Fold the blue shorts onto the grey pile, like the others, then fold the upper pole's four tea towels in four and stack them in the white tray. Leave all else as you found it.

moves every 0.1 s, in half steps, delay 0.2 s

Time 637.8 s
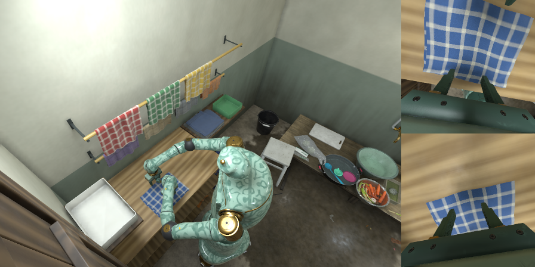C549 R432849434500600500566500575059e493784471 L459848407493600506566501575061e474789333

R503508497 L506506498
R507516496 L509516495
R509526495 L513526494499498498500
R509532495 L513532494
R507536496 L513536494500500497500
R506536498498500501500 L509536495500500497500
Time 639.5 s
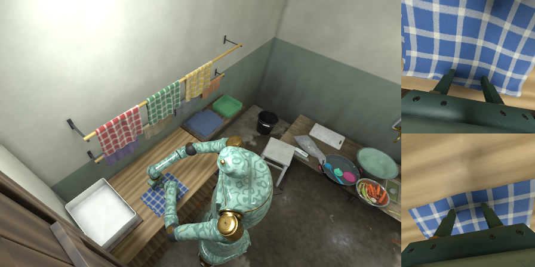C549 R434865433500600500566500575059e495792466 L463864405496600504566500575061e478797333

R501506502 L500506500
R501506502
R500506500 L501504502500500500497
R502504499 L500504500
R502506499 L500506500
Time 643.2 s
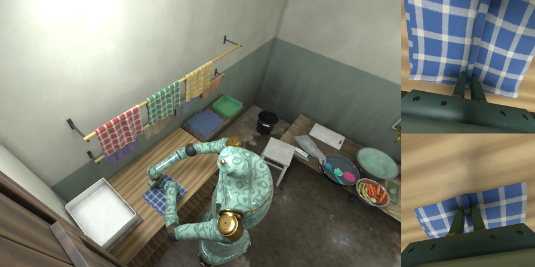C549 R434867433499600500566500575013e495793465 L463866405496600504566500575013e479798334

R502506499499500498493 L500504500500500500494
R502504499499500498493 L500504500500500500494
R501506502500500500497
R501506502
R501506502500500500495 L500506500500500500494
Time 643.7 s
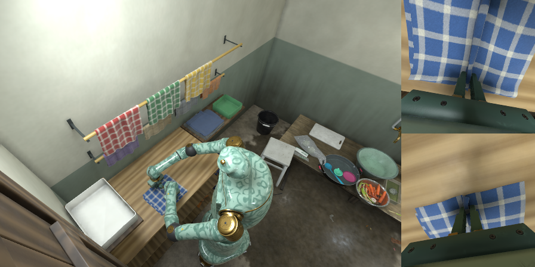C549 R434867432500600500566500575011e495793465 L463866405496600504566500575011e479798334

hold
L502504499
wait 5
R501502502 L501502502
R501492502e506496495 L501492502e506492501
R500476500e510486487 L500478500e508476501
R502460499e512472483 L500462500e510462500
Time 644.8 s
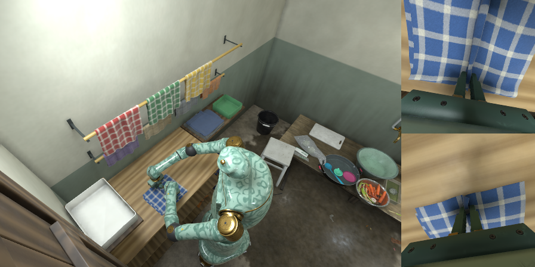C549 R434866433500600500566500575010e496793465 L463865405496600503566500575011e479798334

R502450499e511464486 L503450500e508456501
R500446500e510462490 L503446500e507454499
R501456502e508464488 L502456499e508458501
R500460500e507462487 L502462499e510460502
R500460497501500502500e507462487 L503460500e508460501
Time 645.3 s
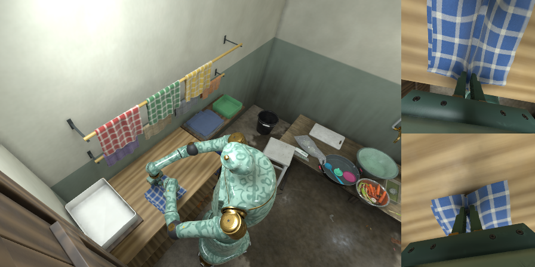C549 R434854433500600500566500575009e498784462 L463853405496600504566500575011e481786334

R502462499e507462487 L501460502e508460501
R501462502e507462487 L500462500e508462501
R500458500e506460488 L500460500e508460501
R500458500e504460486 L502458499e507460499
R501460502e506460485 L502460499e508462501
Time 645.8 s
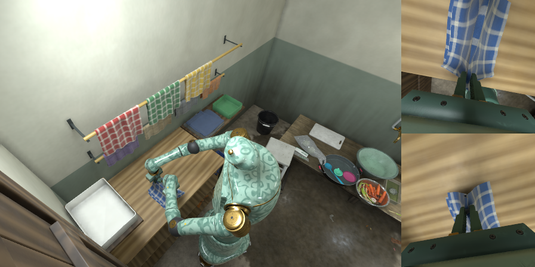C549 R434843433499600500566500575009e500773458 L463842405496600504566500575011e483776335

R502460499e506458485 L502460499e508460501
R502460499e505458483 L500460500e507460502
R500458500e503458485 L500458500e507460502
R500460500e505458483 L503460500e508462501
R500466500e504458479 L503466500e510466502
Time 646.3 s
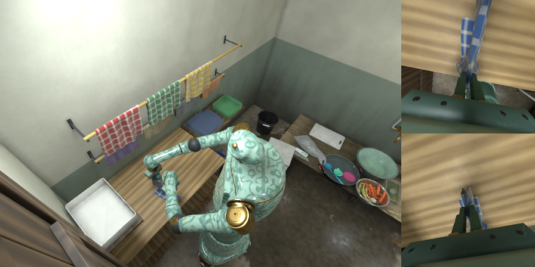C549 R434832433500600500566500575009e501762454 L463831405496600503566500575011e485765335

R503478500e504466479 L500478500e511474504
Re501484486 Le507490502
hold
L502500499
hold
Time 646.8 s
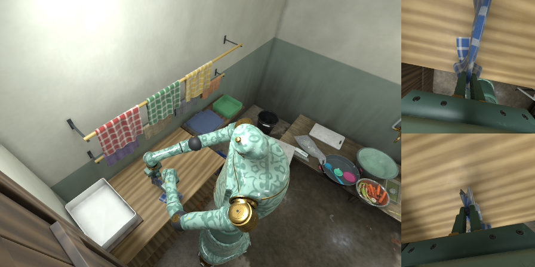C549 R434828433500600500566500575009e502755450 L463827405496600504566500575011e487760336

hold
hold
R500498500
hold
hold
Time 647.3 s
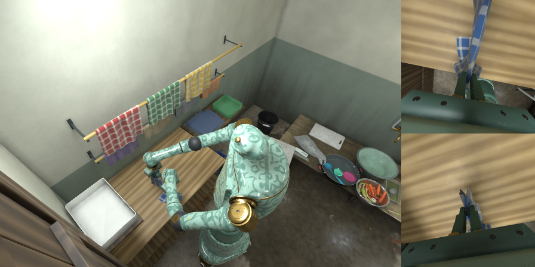C549 R434828433500600500566500575009e502756451 L463827405496600503566500575011e487760336

hold
hold
hold
hold
hold
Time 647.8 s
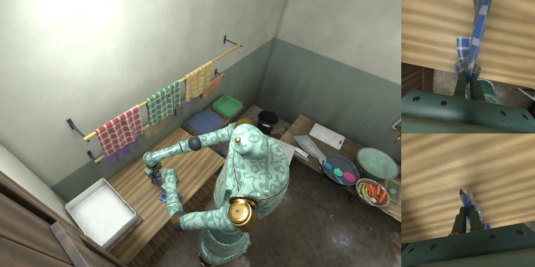C549 R434827433499600500566500575009e502755451 L463827405496600503566500575011e487760336

hold
hold
R500498500
Re500506500 L500498500
Re499514506 Le495506497
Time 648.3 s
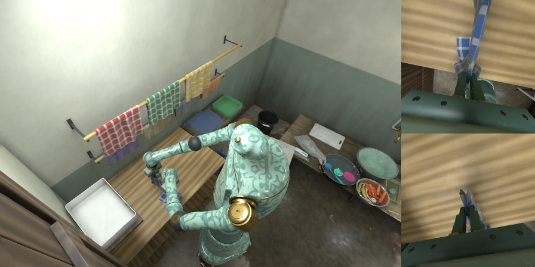C549 R434827433500600500566500575009e502755451 L463827405496600503566500575011e487760336

Re502520512 Le493510495
R501498502e501524514 L503496500e491512495
R503496500499500498500e500528516 Le488514494
Re500532516 Le488516494
Re497534515 L500498500e485518494
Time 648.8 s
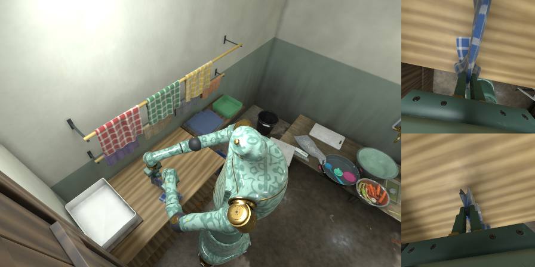C549 R434827433500600500566500575009e502761454 L463826405496600504566500575011e485762335

Re497536515 Le483518495
Re494538515 L500498500e483520495
Re494538515 Le483520495
Re493538513 Le483520495
Re492536512 Le482520497
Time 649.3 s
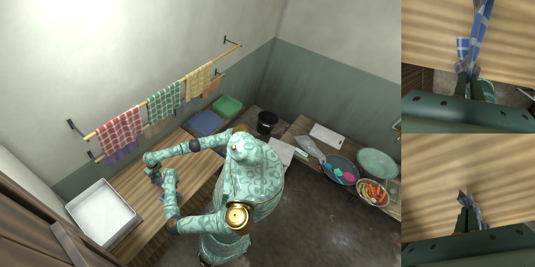C549 R434827433500600500566500575003e502771458 L463826405496600504566500575011e481768333

Re492536512 Le482518497
Re490536510 Le482516497
Re490534510 L500500500e482518497
R500500500e489532512 Le483518498
Re488532510 Le482516500
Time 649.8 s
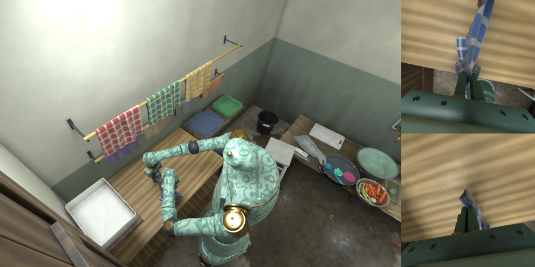C549 R434827432500600500566501575003e500782462 L463826405496600504566500575011e476773332

R501500502e486532511 L502500499e480516498
Re486528511 Le482514500
Re488522510 Le484512500
R502500499e491516508 Le488508502
Re492512506 L500500500e491506502
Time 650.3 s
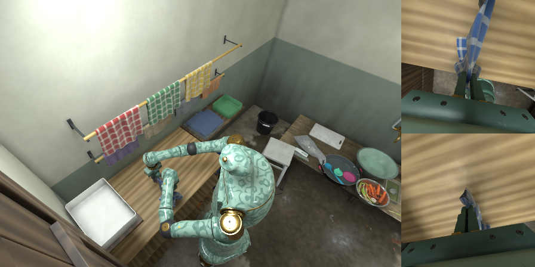C549 R434827433500600500566501575003e496789465 L463826405496600504566500575011e472777332

R503502500 Le493506501
hold
hold
hold
hold
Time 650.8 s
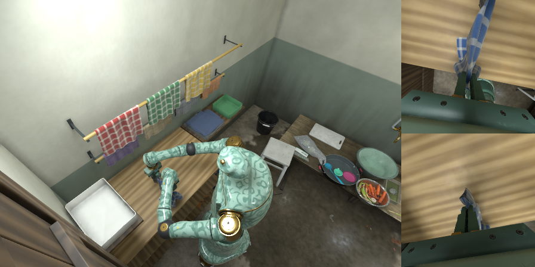C549 R434827433500600500566500575003e495791466 L463826405496600504566500575011e470778332

hold
hold
R497504503501498502500 L497504503
R492508506 L494510505
R490514510501500502500 L489516509
R487518513504500502500 L487518513501500502500
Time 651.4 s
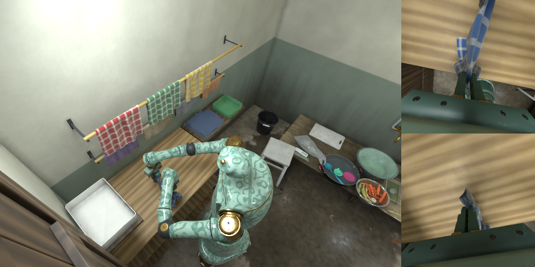C549 R433828433499600500565500576003e495792466 L462827406496600504566500575011e470779333

R487520513504500505500 L487520513
R489520512504500505500 L489522512503502503500
R490520510 L489522512
R489520509503500503500 L488522510503500503500
R489520509504500505500 L489524509
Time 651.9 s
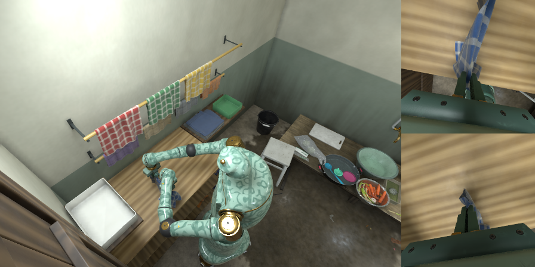C549 R430833436497600503566500576003e496793464 L459833409495600505566500575011e472783336

R491520508 L490524510503500503500
R491520508503500503500 L490524510
R492522506503500503500 L492522509503500503500
R495518504501500504500 L495518507
R497512503 L498512504
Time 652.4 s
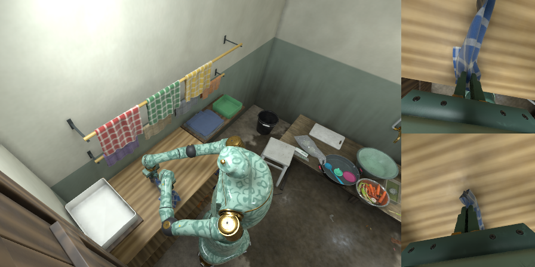C549 R427839439495600505566499575003e496794463 L456839412494600506566500575011e474787338

R500504503501500502500 L498506501
hold
hold
hold
R500500500
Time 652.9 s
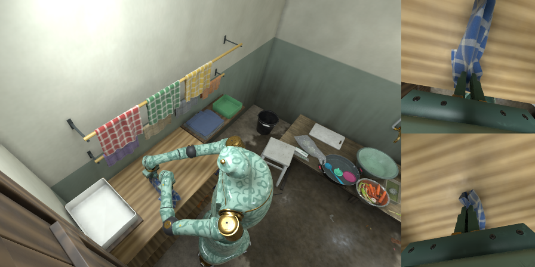C549 R427841439493600506565500576003e496795463 L455842412493600507566500575011e474788338

R500498500 L500498500
R503484500497504500500 L500482497497502500500
R506466501494508499500 L499464493494506499500
R507450502493512498500 L497446490493512498500
R507438502492516496500 L493434485490516498500
R507438502490518498500 L490434482489516496500e484456505
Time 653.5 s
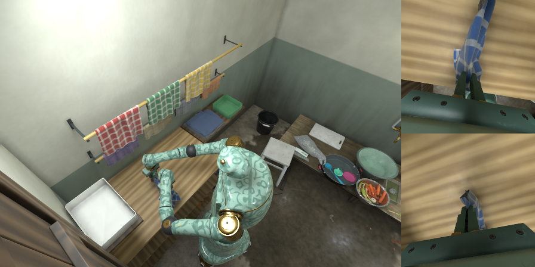C549 R427835439494600503569502572003e496794465 L454835411493600504570502572011e472784338

R508446501490518498500 L489442483489516496500e488462507
R510458502493522501500 L486454483490522500500
R508464504496528501500 L482462484495528504500
R508470504497530503500 L479470484497530505500
R508472504498532504500 L472472484497532505500
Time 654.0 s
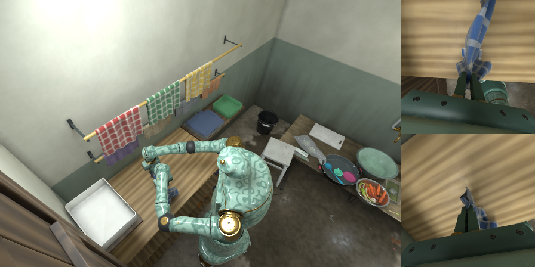C549 R429822440494600497582507556003e495790470 L451821406494600497582507557011e469774338

R509476505498534504500e504496517 L467476485497534505500
R511476504498534504500e505496516 L465476485499534506500
R511478504498532504500 L462478485499532506500
R510480502497532505500 L461482488499532506500
R507486502498532507500 L462486492498532507500
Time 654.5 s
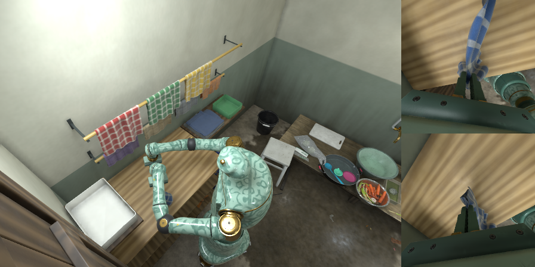C549 R431815441488599498595512528003e496788475 L442814402488599498595512529011e469772336

R507488502499532506500 L461488493498532507500
R507492499498532504500 L462492495499532508500
R506494498498532504500 L466496497501532507500
R504496499499532506500 L467496501501534507500
R504498499504532507500 L467498504502532509500
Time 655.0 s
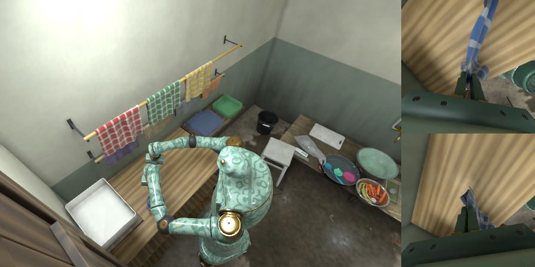C549 R433813441482598500598518498003e497786479 L431811400483598500598517499010e469774336

R506502498504532507500e500502500 L467502507505532509500
R505502496502532506500 L465502508505532509500
R505504496502532506500 L464502509505532509500
R503504497504532507500 L463504512503532510500
R506506498504532507500 L463506515503532510500
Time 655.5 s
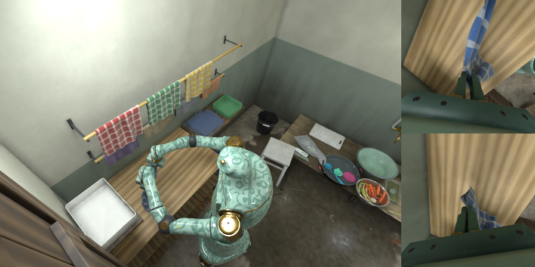C549 R434813441477597509592524469003e497785480 L422812402477597509592524470010e470778338

R505506496504532507500 L464508516505532509500
R505510496504532507500 L464510519505532509500
R505514493504532507500 L464512519505532509500
R505512496502526506500e498506491 L471510516504526507500
R503508497501518504500 L480508514502518506500
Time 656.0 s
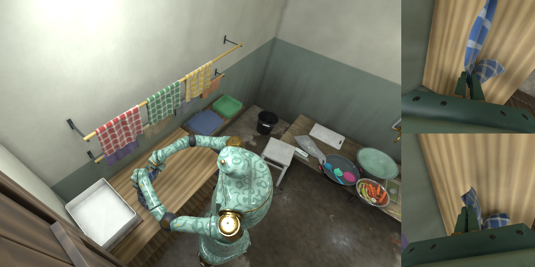C549 R435816440475595520577532444003e496784479 L411815406475595519577532444010e471779342

L491504508501510504500
R502500499501502502500
L500498500501500502500
hold
hold
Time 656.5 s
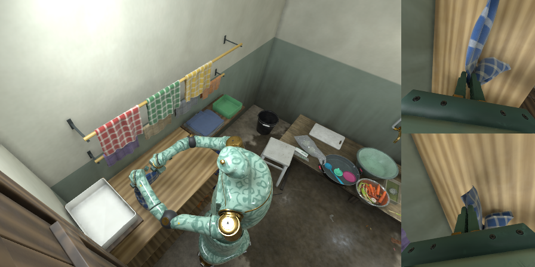C549 R435817439474594523571535438003e496785478 L409816408473594522570534438010e471779344

hold
hold
R503510500 L502510499502500499500
R504524499 L504524499
R505536496501502502500 L506536498503500500500
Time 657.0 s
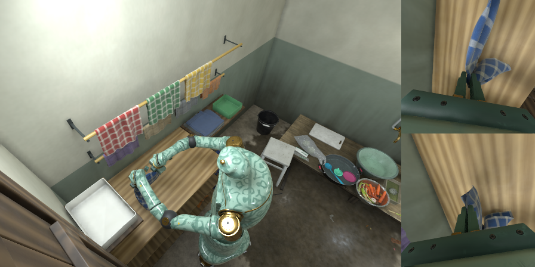C549 R435818439474594523571534438003e496786478 L409817408474594522571534438010e471779344

R506542495 L507542496503500503500
R509544492503500503500 L509544492503500503500
R511542491 L512542490504500502500
R514538489504500505500 L514538489505500503500
R517536486505500506500 L517538486505500503500
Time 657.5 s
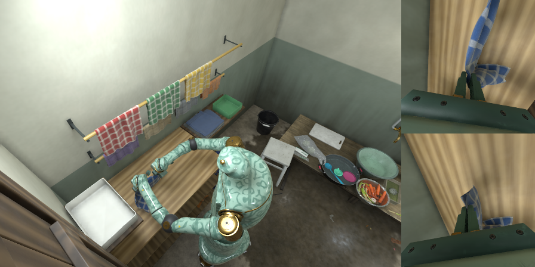C549 R437829438473593524570537438003e499792477 L410828407472593525570537439010e473787340

R522534482505500506500 L522536482505500506500
R526532479505500506500 L526534479505500506500
R527530476505500506500 L528530477507500505500
R527530476506500508500 L528530477507500505500
R526532479505500506500 L528532477505500506500
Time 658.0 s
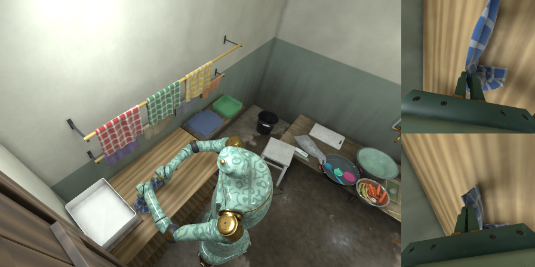C549 R443838433467590529568543440003e502799475 L416837402467590529568544441010e478797329

R526532479505500506500 L526532479505500506500
R528530477505500506500 L525530477507500505500
R528528477505500506500 L527530476507500505500
R525528477505500506500 L528530477505500506500
R525530477505500506500 L526528479505500506500
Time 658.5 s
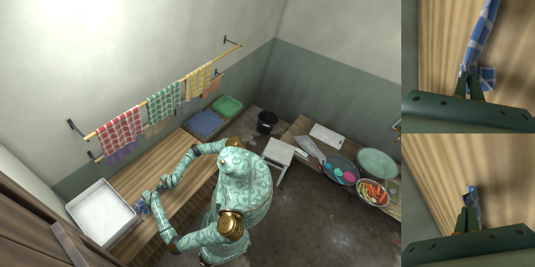C549 R450847427462586533565550443003e505804472 L423846396463586534565551443010e484805317

R528530477505500506500 L526528479505500506500
R528528477507500505500 L527528476505498506500
R528528477507500505500 L528528477505498506500
R528528474505500506500 L528530477507500505500
R528528477504500505500 L528530477505500503500
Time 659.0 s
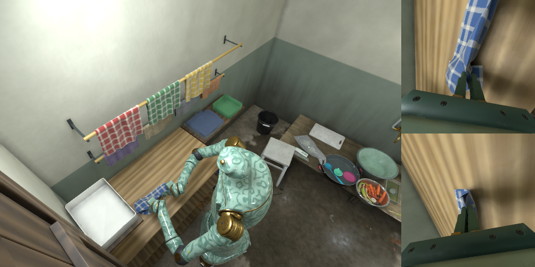C549 R457855420457582538562557446003e508810466 L430854390457582538562557446010e492810308

R528526477504500505500 L528526477504500505500
R522520482504500505500 L523520481504500505500
R516514487 L516514485
R508506494 L508508494
R503502497
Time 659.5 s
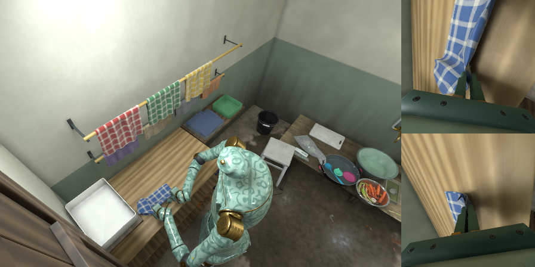C549 R463862415454579540559561448003e511814461 L437861384454579541560561449010e499813300

hold
L500498500
R502500499500500500514 L500498500500500500510
R503498500 L500498497498500501507
R506498498499500498515 L502496493497500500512
R508494494496500498500 L508492491495500497500
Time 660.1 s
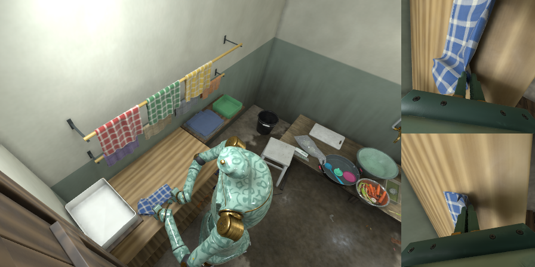C549 R463862415454579540560561448017e511815461 L437861384454579541560561448020e499813300

R512488490493500495500 L511488488492500494500
R514482489492500491500 L516482487491502489500
R516478487491500489503 L516478487491502489500
R514478489492500491500 L513478487492500491500
R511482491495500494500 L510484490494500492503
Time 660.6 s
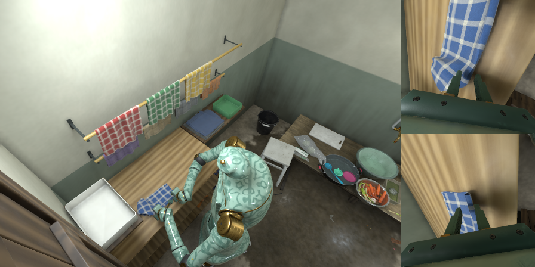C549 R466859412458583536563555445032e512816460 L439858381459584536563555445029e497811298

R506490495497500497500 L506490495
hold
hold
hold
hold
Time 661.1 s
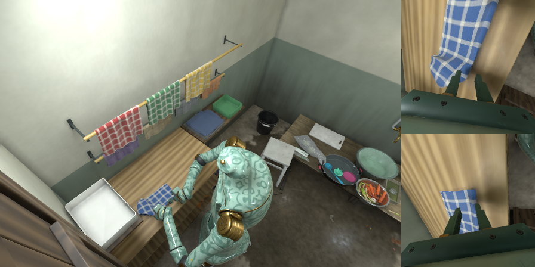C549 R468856411462586533565551443032e513816460 L441855379463587533565550443032e496809298

hold
R505492506499496496500 L505492506496506501500
R511482514499492493503 L509482514490514500503e489496514
R517474525500488490500 L512474521486522501500
R520468530497484487500e493482542 L515470524483528501500
R519468533499484486500e480466552 L516472526482532500500
R519470533499484486504e476456553 L513472528482532500504
